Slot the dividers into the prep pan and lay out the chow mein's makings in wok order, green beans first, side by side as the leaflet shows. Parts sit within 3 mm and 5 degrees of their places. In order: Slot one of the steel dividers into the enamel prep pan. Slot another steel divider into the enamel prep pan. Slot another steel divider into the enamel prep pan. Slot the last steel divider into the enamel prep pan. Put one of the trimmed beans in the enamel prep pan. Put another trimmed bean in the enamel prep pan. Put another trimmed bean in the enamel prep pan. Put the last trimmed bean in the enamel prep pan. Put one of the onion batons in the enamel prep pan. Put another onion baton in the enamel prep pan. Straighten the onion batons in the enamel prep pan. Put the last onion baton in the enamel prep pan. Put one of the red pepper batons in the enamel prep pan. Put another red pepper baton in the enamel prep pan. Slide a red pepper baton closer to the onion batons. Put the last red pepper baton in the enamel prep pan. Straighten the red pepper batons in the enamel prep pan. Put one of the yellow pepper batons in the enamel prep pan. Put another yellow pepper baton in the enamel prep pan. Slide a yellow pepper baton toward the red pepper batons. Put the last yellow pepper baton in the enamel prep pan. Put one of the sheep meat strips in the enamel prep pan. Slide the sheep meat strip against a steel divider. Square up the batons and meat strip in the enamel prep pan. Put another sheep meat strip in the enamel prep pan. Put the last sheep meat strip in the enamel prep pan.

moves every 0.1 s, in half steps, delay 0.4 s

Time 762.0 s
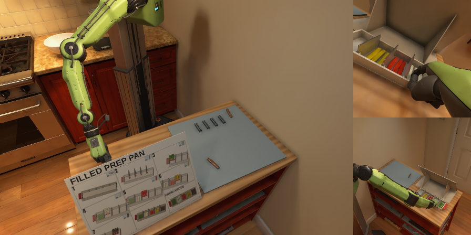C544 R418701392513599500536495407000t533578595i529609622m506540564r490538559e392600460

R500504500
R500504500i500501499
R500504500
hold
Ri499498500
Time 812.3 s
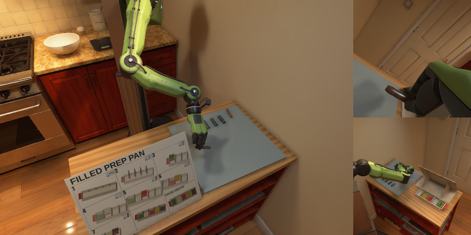C544 R523674391494594467530471409001t516535624i516558625m507545564r490542558e451606444

R492498503499466512500
R493498505500466514500
R493502509500468516500
R494504513502468516500
R494506515504468515500t500507498
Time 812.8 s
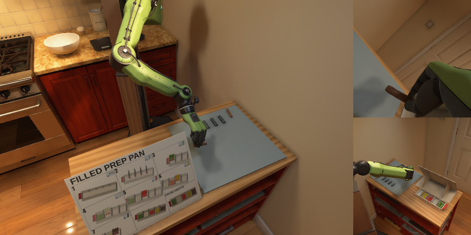C544 R521674393494593464561475425001t516535624i516558625m507545564r490542558e447593438

R494508515506468515500
R497508510509468513500
R500510504511466509500
R500508502513466508500
R498506502515468508500
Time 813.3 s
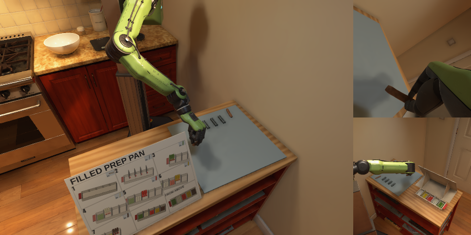C544 R520675396492593464584487447001t515535624i516558625m507545564r490542558e450581434

R496504504515468508500
R495502506513470508500
R497498506508482505500
hold
hold
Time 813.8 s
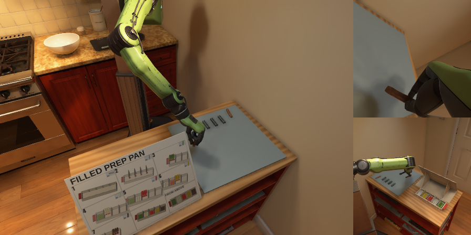C544 R519678397494596474597499476001t515535624i516558625m507545564r490542558e455574432

hold
R495498506508486503500
R489496509515474506500
R484494514521474508500
R480492520527478511500
R475488523529482511500
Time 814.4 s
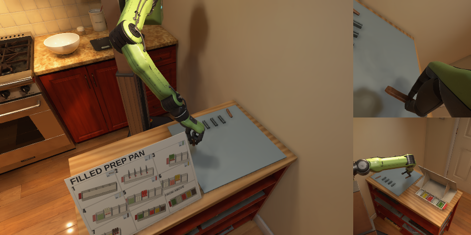C544 R519678398494597478599502485001t515535624i516558625m507545564r490542558e457572431

R473488527531486510500
R466490532532488500500
R461494540531488491500
R456496547532486485500
R452498553530484485500
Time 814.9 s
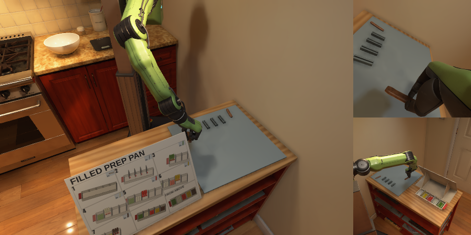C544 R513676404489599499599511508001t515535624i516558625m507545564r490542558e463568431

R450500555528482483500
R447498560526480483500
R441498564524480483500
R434498569524482481500
R428498572524484481500
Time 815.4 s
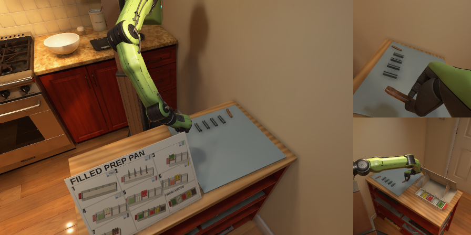C544 R502674417497596526597497524001t515535624i516558625m507545564r490542558e452575432

R423498574523486478500
R421498574521488478500
R422498568516492480500
R425498544508494481500
R436500513496496483500
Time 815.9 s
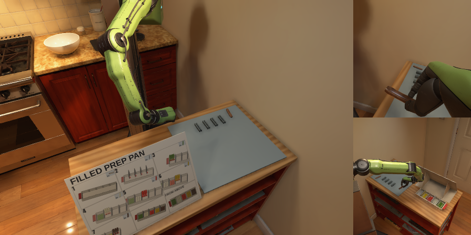C544 R485674436508588548589473536001t515535624i516558625m507545564r490542558e438582437

R470504464483496494500
R502506424472496503500
R518506407465496506500
R520508410465498508500
R516508411465500508500
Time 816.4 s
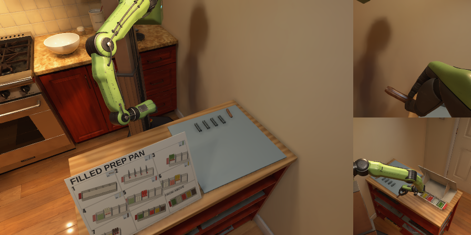C544 R466674447520582553580455540001t515535624i516558625m507545564r490542558e429585442

R512508411463504506500
R512508411464508502500
R512510413464510502500
R511510421466510502500
R510508429470512501500
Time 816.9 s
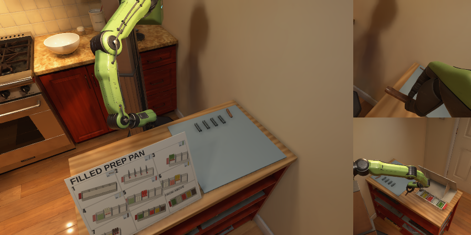C544 R470677421513596525581475553001t515535624i516558625m507545564r490542558e437582437

R507506440476512499500
R505506454480510500500
R502504466484506500500
R500502478490504501500
R501502488494502499500
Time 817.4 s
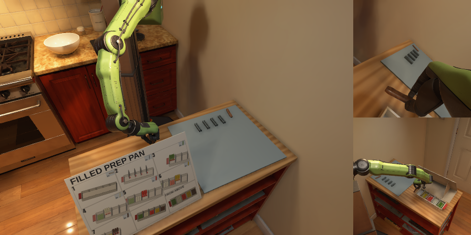C544 R472679398513599493587492549001t515535624i516558625m507545564r490542558e439584437

hold
hold
hold
hold
hold
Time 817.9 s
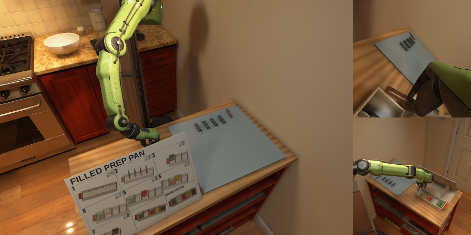C544 R473680391513598482589497546001t515535624i516558625m507545564r490542558e439585437

R502500502
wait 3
R500494500
R500480500e500482500
R500466500e500466500
R500458502e500458500
R500460502e500458500
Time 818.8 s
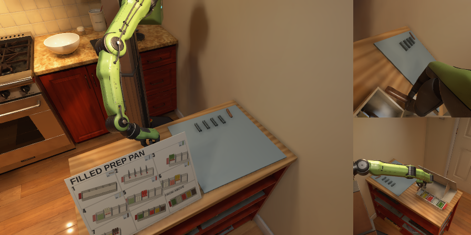C544 R473680391513598483589497546001t515535624i516558625m507545564r490542558e439585437

R500472502e500470500
R500488502
hold
hold
hold
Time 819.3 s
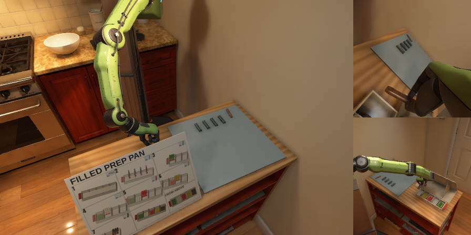C544 R473670391513598482589497546001t515535624i516558625m507545564r490542558e439575437

hold
R500506500496502498500
R498518500492502495500
R494530501487502492500
R492540501483504490500
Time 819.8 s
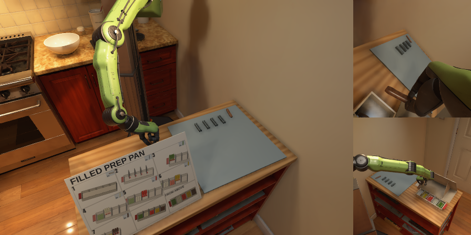C544 R473670391513598483589497546001t515535624i516558625m507545564r490542558e439575437

R493546505481504490500
R497544508483504492500
R501536508487504494500
R501526506491502495500
R500514504
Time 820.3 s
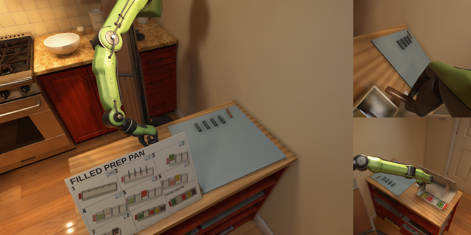C544 R472679391519594470590496544001t515535624i516558625m507545564r490542558e435583442

R500504502498500500500
hold
hold
hold
hold
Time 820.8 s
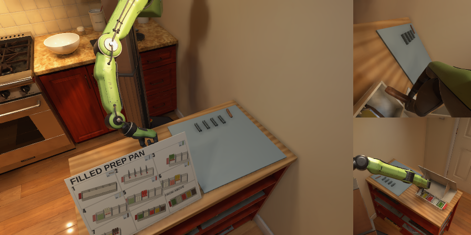C544 R472685392522590463590496543001t515535624i516558625m507545564r490542558e433589445

R500498500
hold
R498498500
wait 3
R500504500
R500518500e500518500
R502532500e500534500
R502542500e500542500
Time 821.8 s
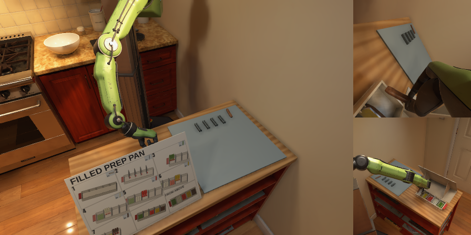C544 R472684392522590463590496543001t515535624i516558625m507545564r490542558e433589445

R500538500e500540500
R500526500e500528500
R500510500
hold
hold
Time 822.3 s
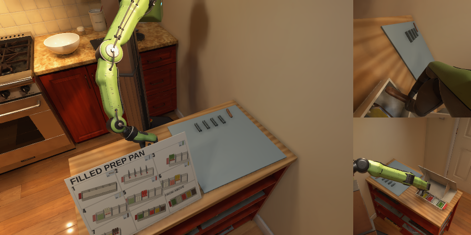C544 R472693392522590463590496543001t515535624i516558625m507545564r490542558e433597445

hold
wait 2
R498502502
Rt501508497i501493498
hold
hold
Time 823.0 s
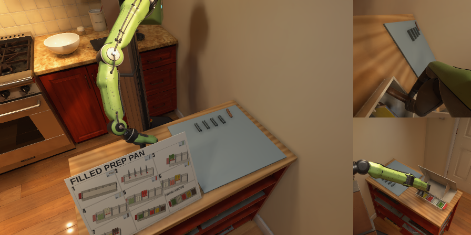C544 R472694392522590463590496543001t515535624i516558625m507545564r490542558e433598445

Rt501504499i501496499
Rt500499501i500499500
Rt500498501i500501500
Rt500498500i500502499
hold
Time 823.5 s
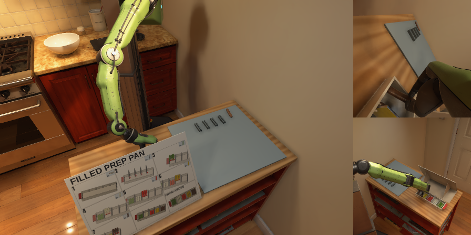C544 R472694392522590463590496543001t515536624i516559626m507545564r490542558e433599445

Ri500501500
Ri499501500m500500502r500500501
Rm500499505r500499504
Rm500500504r500499505
Rt500499500m499499506r500499505
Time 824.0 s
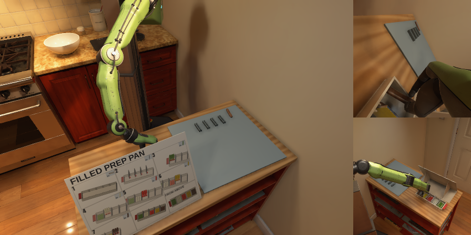C544 R472694392522590463590496543005t515533624i516560625m507545564r490542558e433599445

Rm499499505r500499504
Rr500499503
Rm500500502
Rm500500502
R500498500502500500500t500495500i500505500
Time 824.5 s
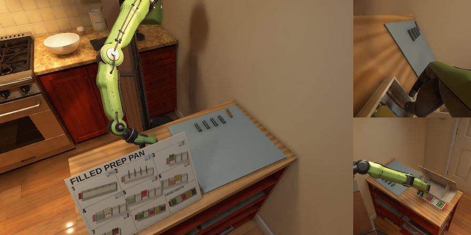C544 R472694392522590463590496543005t515533624i515561625m506544571r490541564e433599445

R500488500506500501500t500493500i500508500
R500476498510498501500
R500462496514494504500t500496500
R506448499519492506500
R527440509528492505500
R548438519532492504500
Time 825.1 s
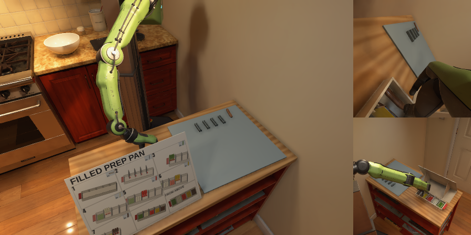C544 R472692392521592467590495543014t515526624i516568625m506543574r490540566e434596444

R567442530534492502500
R578448537534494502500
R580450543532494502500
R579450545532494502500
R579450549532494504500
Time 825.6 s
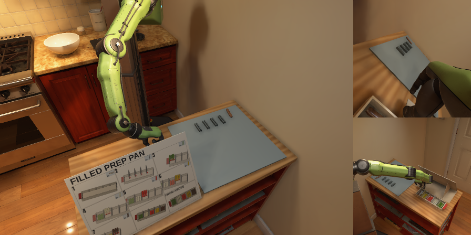C544 R481677396519598492587487548016t515525624i516569625m506543574r490540566e441585437

R577448551530494505500
R575448551529494507500
R573448552529496507500
R570448556527496509500
R568448558525496509500
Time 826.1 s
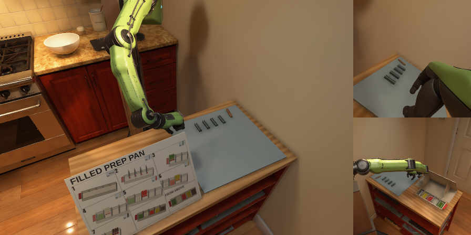C544 R503663410515596522585476547016t515525624i516569625m506543574r490540566e452576433

R566448560523496511500
R564446561523496513500
R564444561518496516500
R566442560514496516500
R570442554506500515500
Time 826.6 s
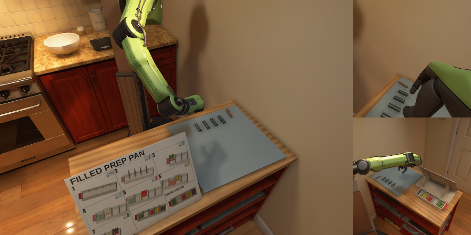C544 R522648426505589546586473544016t515525624i516569625m506543574r490540566e462568431

R575442547500502514500
R578440541494504513500
R578438539491506511500
R576438543489510509500
R574438544489512507500
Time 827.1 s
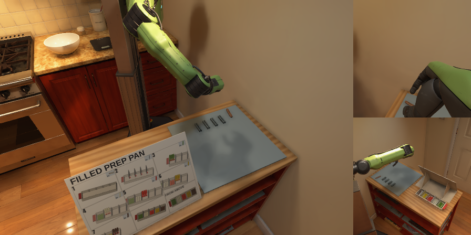C544 R540633442491584554589482543016t515525624i516569625m506543574r490540566e474556431

R571436546487512505500
R569436546486514502500
R565440546486516500500
R557444545486516498500
R546452539488514499500
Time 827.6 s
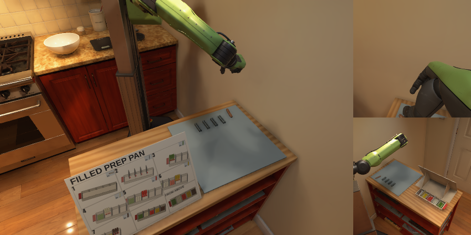C544 R561615453487588546593495536016t515525624i516569625m506543574r490540566e486538437

R537462532488512499500
R526472523492508497500
R516480516494506497500
R507490509
R502498502
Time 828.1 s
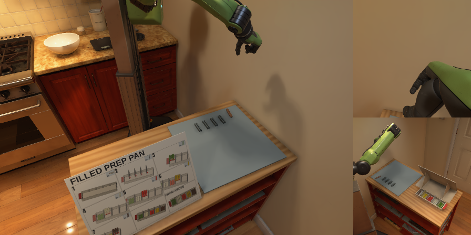C544 R575602464492593535597499524016t515525624i516569625m506543574r490540566e494522446

hold
hold
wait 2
R500502500
R500506500e498508500
R500514500e498516500
